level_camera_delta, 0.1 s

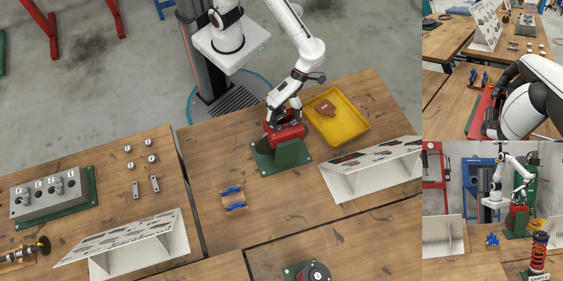R 126 1147 606, 12 86 -50, -98 0 -22, 8, tips 24 45 154, 26 85 157, 9 64 89, -14 60 80, -31 59 73. Camera 1440, -13 89 44, 99 14 0

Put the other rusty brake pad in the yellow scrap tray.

R500482500500500500492t501514494i502486493m500500500r500502499l501500500
